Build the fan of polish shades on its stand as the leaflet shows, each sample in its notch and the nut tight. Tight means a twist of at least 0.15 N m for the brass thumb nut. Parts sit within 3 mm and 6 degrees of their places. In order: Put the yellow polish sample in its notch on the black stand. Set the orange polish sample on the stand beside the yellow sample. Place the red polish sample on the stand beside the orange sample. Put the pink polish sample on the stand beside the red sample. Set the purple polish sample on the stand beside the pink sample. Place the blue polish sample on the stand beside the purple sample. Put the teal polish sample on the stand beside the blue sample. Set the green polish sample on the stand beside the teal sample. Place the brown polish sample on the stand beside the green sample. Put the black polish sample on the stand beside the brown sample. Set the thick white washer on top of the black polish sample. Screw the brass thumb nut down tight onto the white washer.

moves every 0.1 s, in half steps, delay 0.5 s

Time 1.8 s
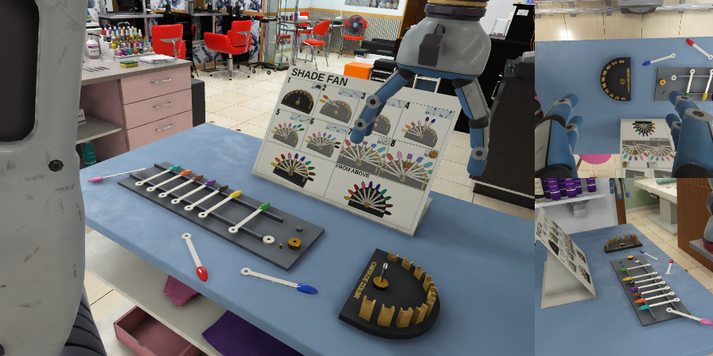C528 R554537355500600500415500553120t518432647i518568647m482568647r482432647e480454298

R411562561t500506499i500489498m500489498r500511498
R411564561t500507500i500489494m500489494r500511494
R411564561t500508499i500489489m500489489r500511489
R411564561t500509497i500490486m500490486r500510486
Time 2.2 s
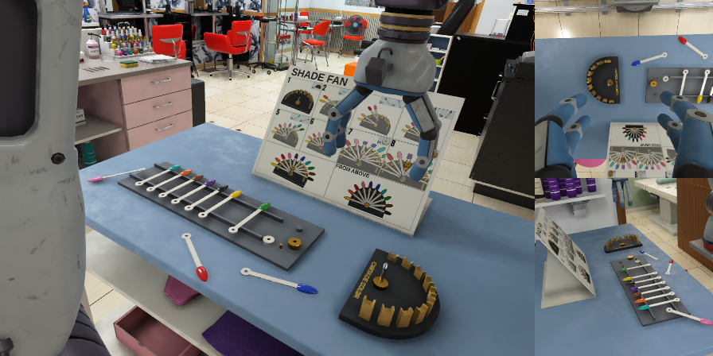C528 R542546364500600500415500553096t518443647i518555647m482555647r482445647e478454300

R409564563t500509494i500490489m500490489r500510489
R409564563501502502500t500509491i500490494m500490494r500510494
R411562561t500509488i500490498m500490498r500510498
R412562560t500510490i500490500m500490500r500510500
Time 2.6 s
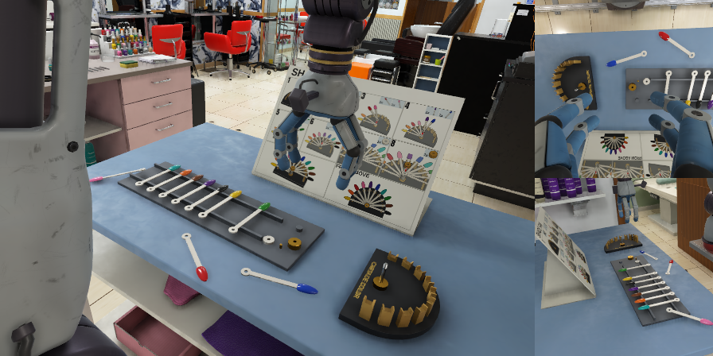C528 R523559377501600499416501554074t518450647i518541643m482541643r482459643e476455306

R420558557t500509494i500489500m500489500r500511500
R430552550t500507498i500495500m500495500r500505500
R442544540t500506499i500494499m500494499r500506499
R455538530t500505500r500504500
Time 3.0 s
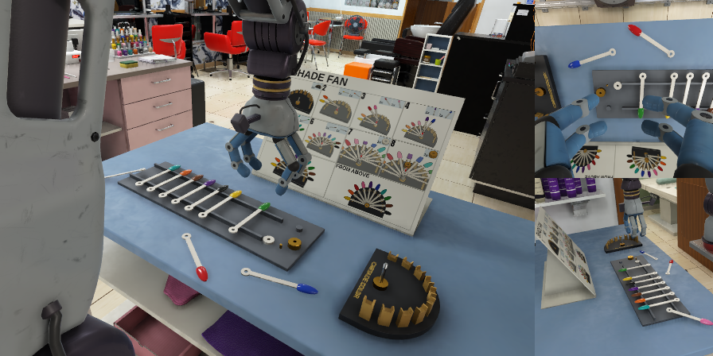C528 R504572390501600499416501555050t518462639i518528631m482528631r482472631e475458318

R471532519t500507500
R488526510t500506500i500498500m500498500
R495514504t500506499
Rt500505499
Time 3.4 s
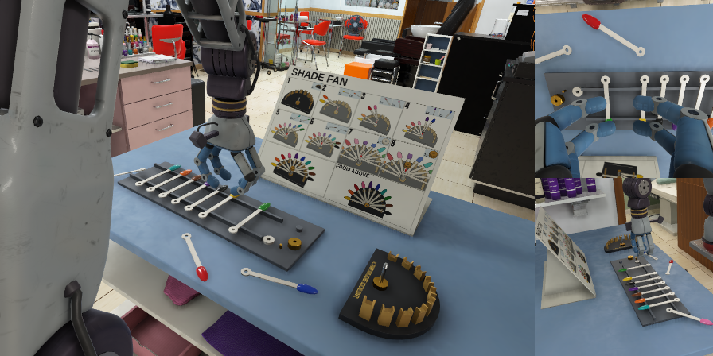C528 R488584401501600499416501555029t518473631i518518631m482518631r482482631e472462330

Rt500501499i500497499m500497499r500503498
Rt500504498i500493497m500493497r500507496
Rt500502500i500501500m500501500r500499500
R500508500500502500500t500502501i500502501m500502501
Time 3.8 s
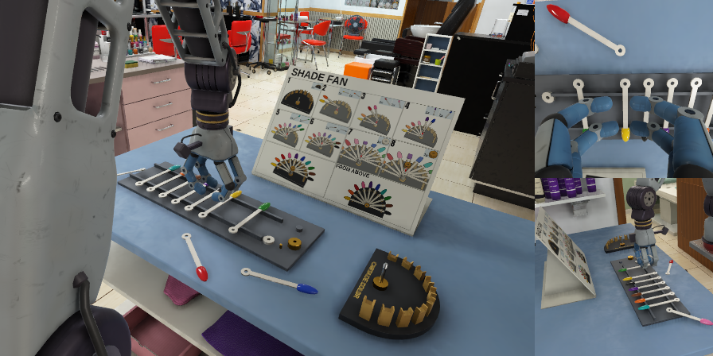C528 R482590404500600500416501555018t518481631i518515630m482515630r482485631e471464335

R501518502r500496502
R501526502
R500528500
R500526500
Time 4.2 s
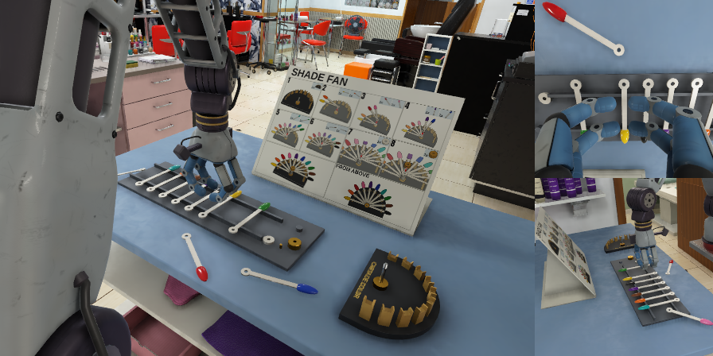C528 R482591404500600500416500555010t518485629i518511629m482511629r482489629e471464335

R500524500
R500520500
R500516500
R500512500
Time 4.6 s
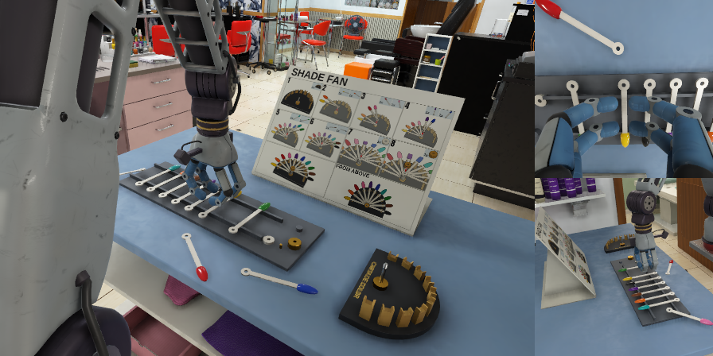C528 R482594405500600500417500555012t518486631i518514630m482514630r482486630e472466338

R500508500
hold
hold
Rt500504500i500497500m500497500r500503500
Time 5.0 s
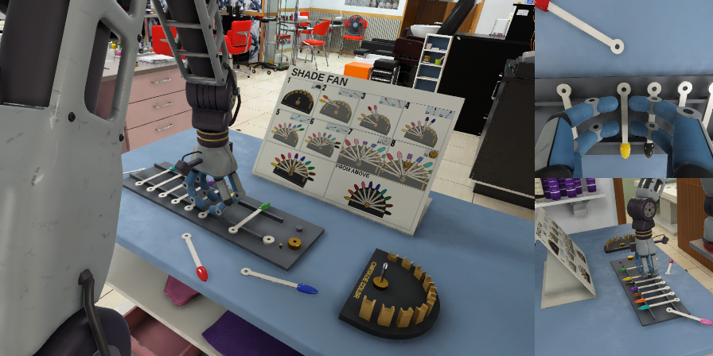C528 R482599405500600500417500555012t518486631i518514630m482514630r482486630e472468340

Rt500505500i500496500m500495500r500505500
hold
Rt500503501i500496501m500495500r500505500
Rt500498501i500500501m500499500r500501500
Rt500501499i500495498m500495497r500505497
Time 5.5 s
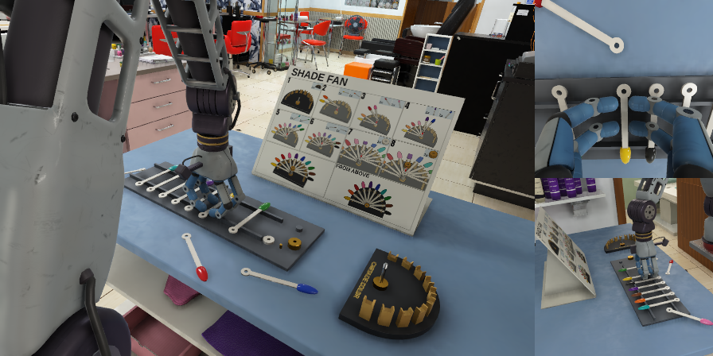C528 R482600405500600500417500555012t518486630i518514630m482514630r482486630e472468341

Rt500502498
hold
Rm500495497r500505497
Ri500495497m500494497r500506497
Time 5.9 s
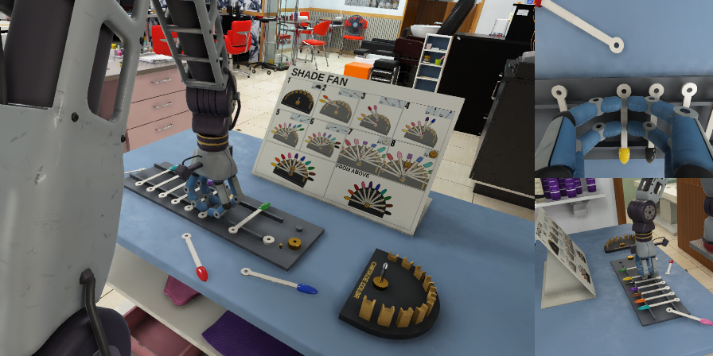C528 R482600405500600500417500555004t518490630i518511631m482510631r482490631e472468341

Rt500503498m500493496r500507496
R500500500t500504498i500494496
R500496500t500504497i500493495m500492495r500508495
R500490500
R500482500t500505496i500491494m500490494r500510494
R502468499
R504448499t500506496i500490494m500489493r500511493
R524440488t500507496i500489493m500488492r500512492
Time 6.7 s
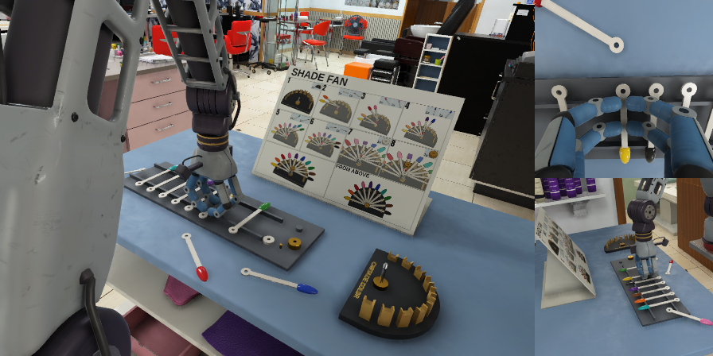C528 R482600405500600500417500555004t518490630i518510630m482510630r482490630e472468341

R554448471
R587464454t500508495i500487492m500486491r500514491
R609480443
R621490439500498500500t500509494i500486491m500485490r500515490
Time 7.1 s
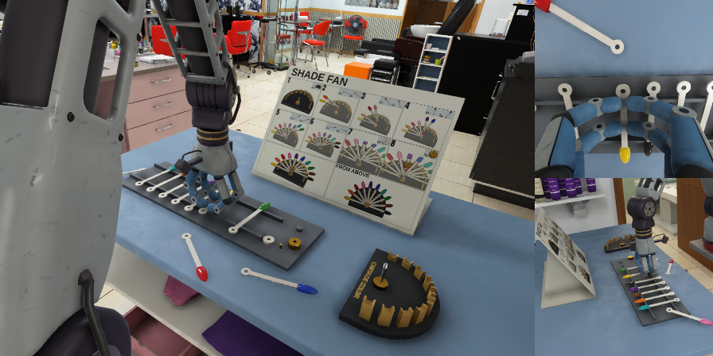C528 R483595404500600500417500555004t518490630i518510630m482510630r482490630e472465336

R624494436
R624494436t500510494i500484490m500483489r500517489
R625494438499498498500
R625494438t500511493i500483489m500482488r500518488
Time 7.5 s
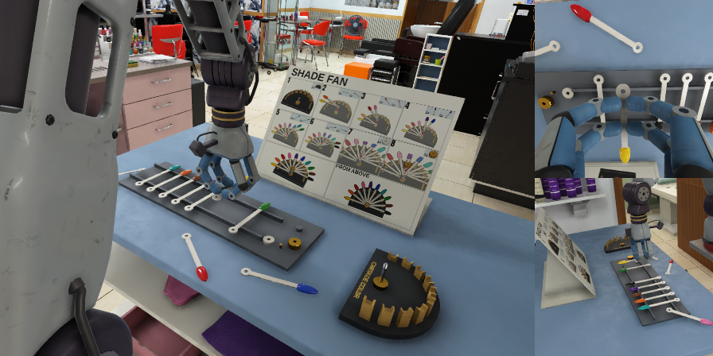C528 R496585398500600500417500555004t518490630i518510630m482510630r482490630e477461327

R624494436499498498500i500482487m500481487r500519487
R619494437
R612494443t500512492i500481486m500480486r500520486
R597498451
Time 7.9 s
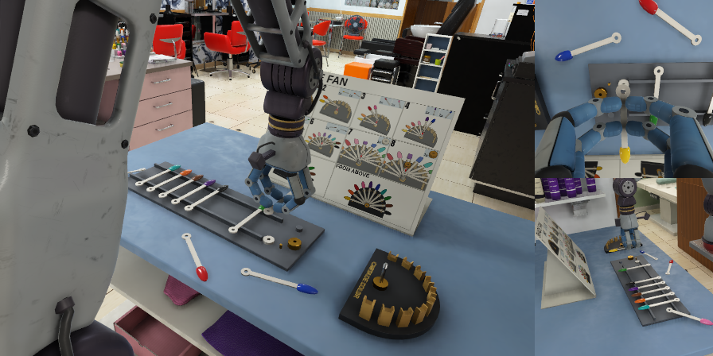C528 R521584384499600500416499555003t518490630i518510630m482510630r482490630e486460321

R579504460499498498500
R557512471
R533518483
R515518493
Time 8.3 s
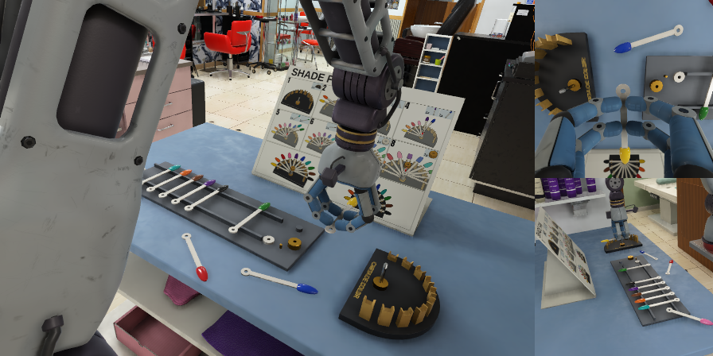C528 R547583371499600500416499554003t518490630i518510630m482510630r482490630e496462317

hold
R500502500
hold
hold
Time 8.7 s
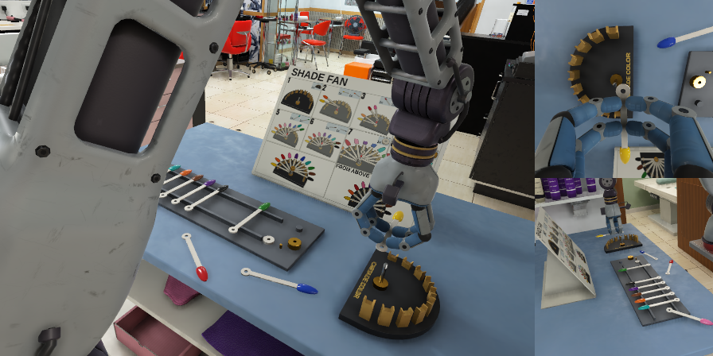C528 R562584364499600500415499553003t518490630i518510630m482510630r482490630e503464316

R500502500
R500508500502500499500
R499512498
R499510498
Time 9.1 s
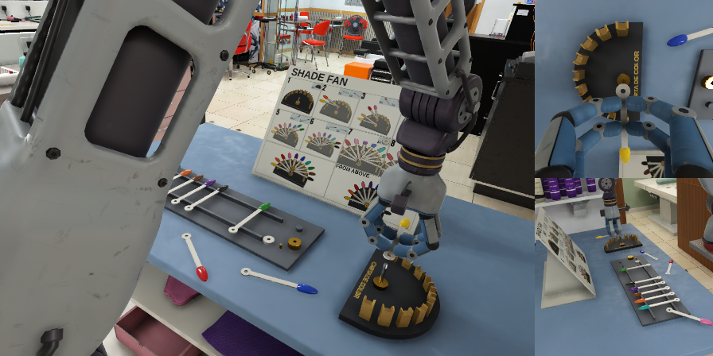C528 R563586363500600500415500553003t518490630i518510630m482510630r482490630e504465317

R500508500
R500508500
R500508500
R500506500
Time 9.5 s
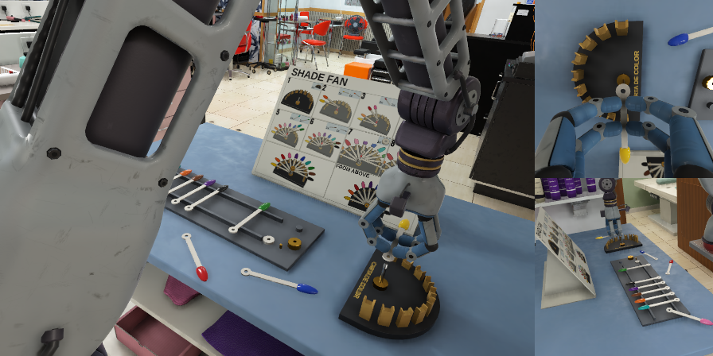C528 R562587363500600500415500553003t518490630i518510630m482510630r482490630e504465317

R500506500
R500506500
R500506500
R500506500
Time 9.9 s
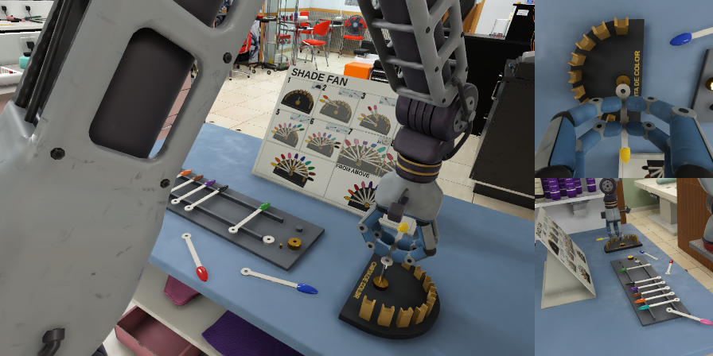C528 R562589363500600500415500553003t518490630i518510630m482510630r482490630e505466317

R500510500
R500510500
R500510500
R500510500
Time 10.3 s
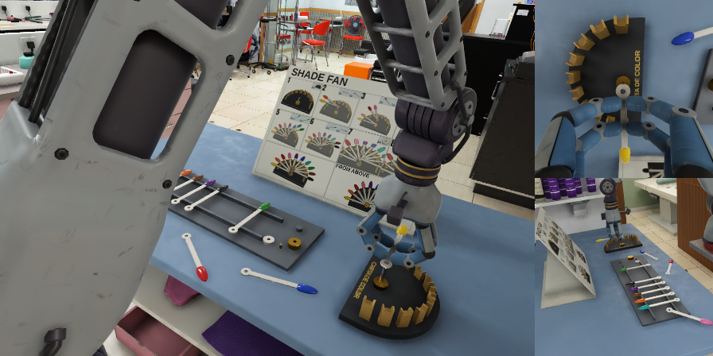C528 R562590363500600500415500553003t518490630i518510630m482510630r482490630e505466318

R500512500
R500510500
R500510500
R500510500
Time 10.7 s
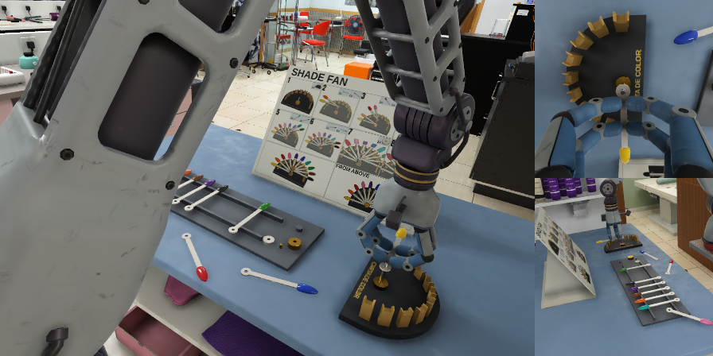C528 R562592363500600500415500553003t518490630i518510630m482510630r482490630e506467319

R500512500
R500510500
R500510500
R500510500
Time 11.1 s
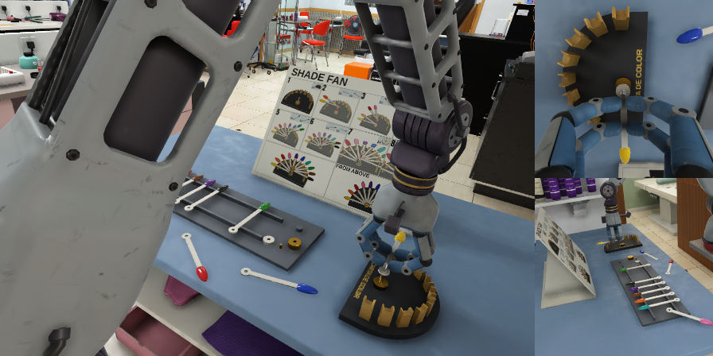C528 R562594363500600500415500553003t518490630i518510630m482510630r482490630e507467319

R500510500
R500510500
R500510500
R500510500
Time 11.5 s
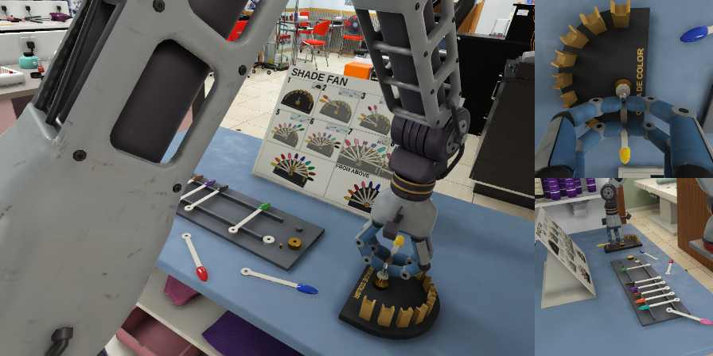C528 R562596363500600500415500553003t518490630i518510630m482510630r482490630e508468320

hold
hold
hold
Ri500482487m500481488r500519488
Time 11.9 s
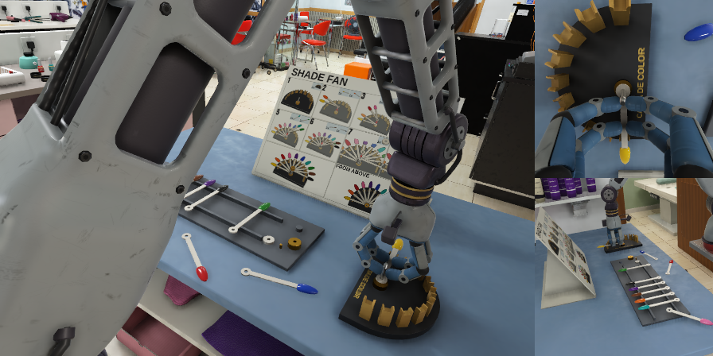C528 R562599363500600500415500553003t518490630i518510630m482510630r482490630e509469321

R500502500t500505497i500491495m500491495r500509495
Rt500499500i500499500m500499500r500501500
Ri500501500m500501500r500499500
Rt500499500
Rt500498500i500502500m500502500r500498500
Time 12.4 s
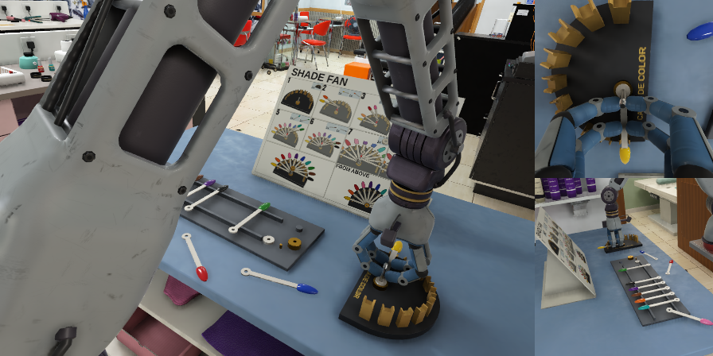C528 R562599363500600500415500553003t518490630i518510630m482510630r482490630e509469321

Rt500497500i500503500m500503500r500497500
Rt500497500i500504500m500503500r500497500
Ri500504500
Ri500504501
Ri500501501m500501500r500499500
R500494500t500499501m500501500
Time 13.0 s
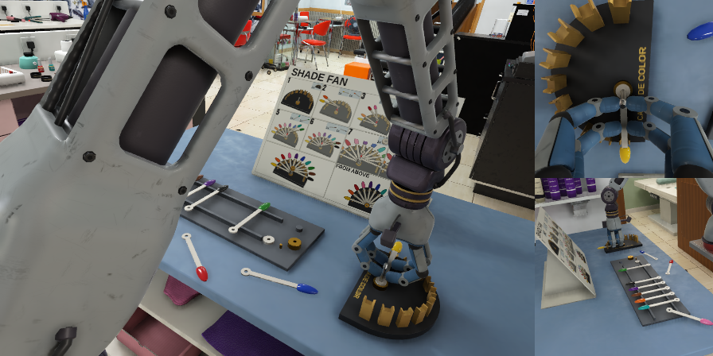C528 R562599363500600500415500553007t518488630i518511630m482511631r482488631e509469321

R500488500
R500478500
R500470500
R500458500
